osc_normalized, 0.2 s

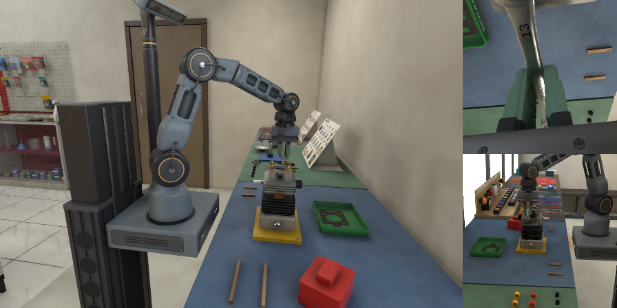R 419 220 226, 1 -1 -100, -100 -6 -1, 12. Base. Camera 382 -715 456, -16 96 -25, 99 17 1

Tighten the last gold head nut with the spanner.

[-0.008, -0.023, -0.001, -0.001, 0.012, 0.042, 0.99, 0.000, 0.000, 0.000]
